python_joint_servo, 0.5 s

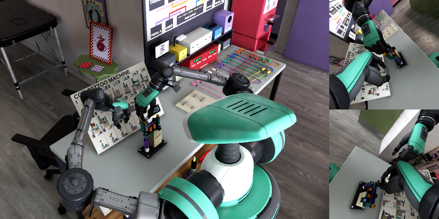R joints 91 48 -68 103 108 -73 -25, 464 -74 1111, 1 4 -100, 19 98 4, 3, tips 13 34 124, 17 59 126, 6 44 72, -10 41 64, -21 41 57. L joints 110 38 -87 89 122 -71 -34, 488 36 1141, 0 0 -100, -9 100 0, 12, tips 15 -28 124, 15 -66 126, 7 -43 74, -10 -41 66, -21 -39 59. Torso joints 274. Base. Camera -223 566 1950, 51 -56 -65, -74 -67 0
right.servo_j([1.597, 0.843, -1.180, 1.792, 1.882, -1.280, -0.429])
right.gripper.move(0.003)
right.move_thumb(0.013, 0.034, 0.124)
right.move_index(0.017, 0.059, 0.126)
right.move_middle(0.006, 0.044, 0.072)
right.move_ring(-0.010, 0.041, 0.064)
right.move_little(-0.021, 0.041, 0.057)
left.servo_j([1.925, 0.661, -1.518, 1.551, 2.126, -1.240, -0.587])
left.gripper.move(0.012)
left.move_thumb(0.015, -0.028, 0.124)
left.move_index(0.015, -0.066, 0.126)
left.move_middle(0.007, -0.043, 0.074)
left.move_ring(-0.010, -0.041, 0.066)
left.move_little(-0.021, -0.039, 0.059)
torso.move(0.274)
base.move(0.000, 0.000, 0.000)

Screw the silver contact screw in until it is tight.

right.gripper.move(0.010)
right.move_thumb(0.012, 0.029, 0.125)
right.move_index(0.018, 0.064, 0.126)
right.move_middle(0.006, 0.044, 0.071)
